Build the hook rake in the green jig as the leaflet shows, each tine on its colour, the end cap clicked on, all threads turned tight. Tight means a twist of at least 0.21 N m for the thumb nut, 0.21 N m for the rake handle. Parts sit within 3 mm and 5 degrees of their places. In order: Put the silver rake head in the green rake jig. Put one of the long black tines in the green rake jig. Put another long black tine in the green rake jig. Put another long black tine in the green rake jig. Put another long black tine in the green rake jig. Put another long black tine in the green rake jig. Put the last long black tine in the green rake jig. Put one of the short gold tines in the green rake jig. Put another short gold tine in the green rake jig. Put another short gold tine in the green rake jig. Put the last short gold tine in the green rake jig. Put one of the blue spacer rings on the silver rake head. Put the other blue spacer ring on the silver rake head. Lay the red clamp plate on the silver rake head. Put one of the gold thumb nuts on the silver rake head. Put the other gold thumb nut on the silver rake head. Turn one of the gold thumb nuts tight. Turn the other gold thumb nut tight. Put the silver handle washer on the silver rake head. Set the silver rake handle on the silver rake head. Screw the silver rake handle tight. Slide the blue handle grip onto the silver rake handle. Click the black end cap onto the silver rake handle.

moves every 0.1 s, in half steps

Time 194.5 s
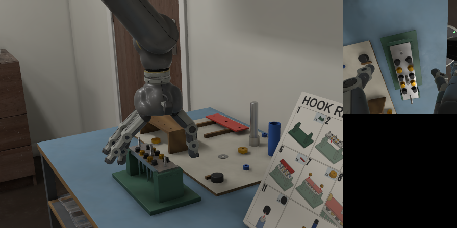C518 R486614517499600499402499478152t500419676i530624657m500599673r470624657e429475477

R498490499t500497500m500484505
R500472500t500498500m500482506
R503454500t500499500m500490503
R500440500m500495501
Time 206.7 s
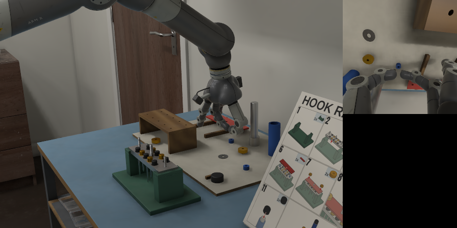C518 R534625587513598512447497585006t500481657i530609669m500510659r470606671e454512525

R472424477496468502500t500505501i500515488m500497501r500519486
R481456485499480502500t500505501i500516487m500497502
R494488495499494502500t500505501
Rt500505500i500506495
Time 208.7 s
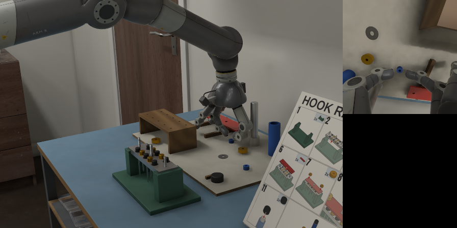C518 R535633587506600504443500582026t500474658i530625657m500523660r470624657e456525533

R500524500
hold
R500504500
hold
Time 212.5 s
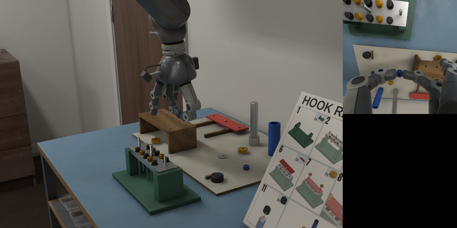C518 R497604553507600504450500587011t500481658i530606670m500515659r470605671e433474505

R415492443
R414496445499504502500
R419504447499504502500
R426512455500504503500
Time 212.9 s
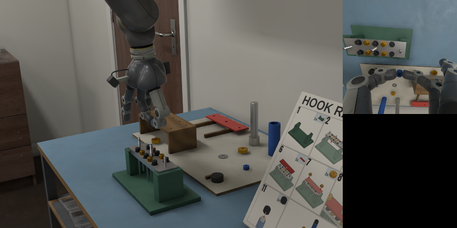C518 R479604541507600504453500588011t500481658i530606671m500515659r470605671e420463500

R441518465
R462520480
R482518490
R494510498
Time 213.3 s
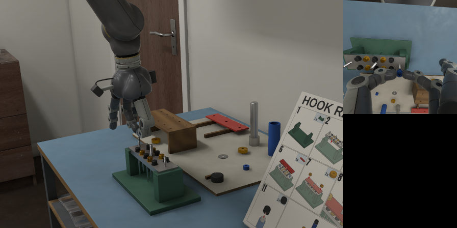C518 R472608537506600504454499589011t500481658i530606671m500515659r470605671e417461499

R500502500499502502500
hold
R500500500
R498502499
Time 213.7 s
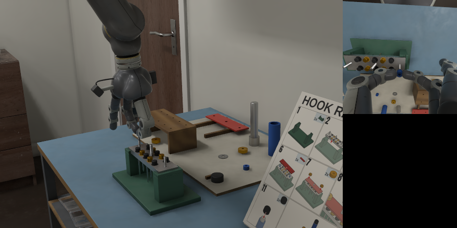C518 R472608537506600504454499589011t500481658i530606671m500515659r470605671e417462499

R496508499
R494510501
R497510500
R500510500
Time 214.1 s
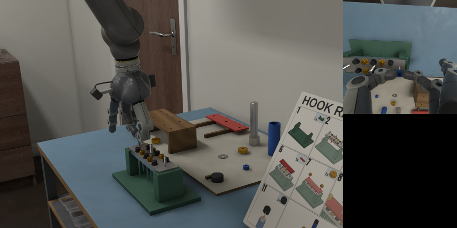C518 R471610537506600504454499589011t500481658i530606671m500515659r470605671e418462500

R500514500
R500516500
R500516500
R500512500
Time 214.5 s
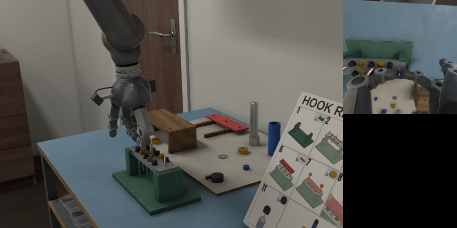C518 R471613537506600503454499589011t500481658i530606671m500515659r470605671e421464500

R500506500
hold
hold
Rm500498500
Rt500501500m500499500
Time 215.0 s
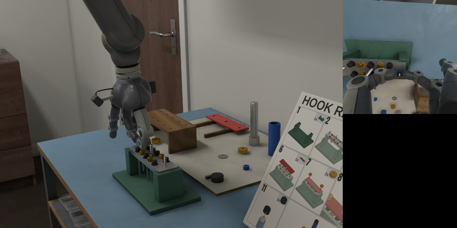C518 R471614537506600504454499589011t500481658i530606671m500515659r470605671e421464501

Rt500498500m500501500
Rt500497500m500503499
Rt500495500m500504500
Rt500494500i500504497m500506500r500505497
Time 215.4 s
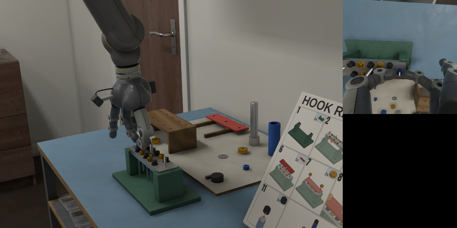C518 R471614537506600504454499589016t500479658i530606671m500518659r470605671e421464501

Rt500496500i500511493r500512492
Ri500515490m500504500r500515490
Ri500513491r500513490
Ri500509493r500508493
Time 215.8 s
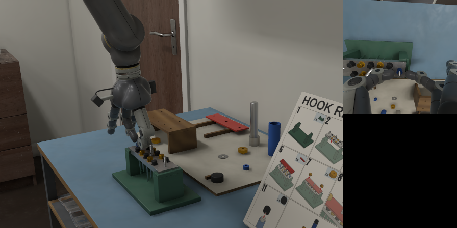C518 R471614537506600504454499589025t500475658i530619662m500523660r470620661e421464501

R500490500r500504496
R500468500i500503497
R503458500498496499500r500508493
R508468499498492499500r500505496
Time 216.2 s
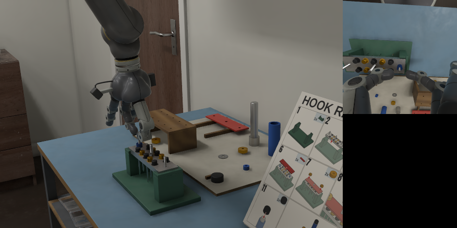C518 R471608537506600503453500588026t500474658i530624658m500523660r470620661e417461500

R527486502499488502500r500505496
R557504500499482502500
R580516501499474502500
R591524502497472503500
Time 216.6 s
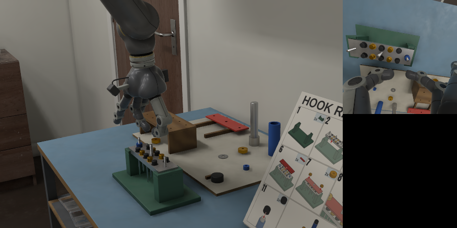C518 R482608537505600503441500581026t500474658i530624657m500523660r470623658e424466497

R597528505496470502500
R598530503497470500500r500502498
R600530502498472499500
R598532500498472499500
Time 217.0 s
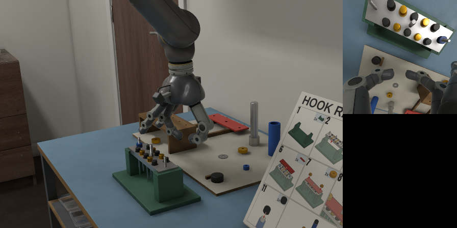C518 R504615538502600502424500565026t500474658i530624657m500523660r470623659e440481496

R598534503498472499500
R597534505497472500500
R596534503497470500500
R591536502498470499500
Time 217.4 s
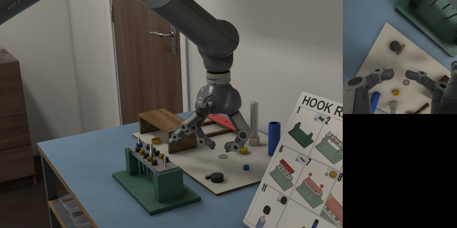C518 R525622539500600501411500546026t500474658i530624657m500523660r470623659e452500498

R580536501498472499500
R558530501498478499500
R536520504500484497500
R514508501500492497500
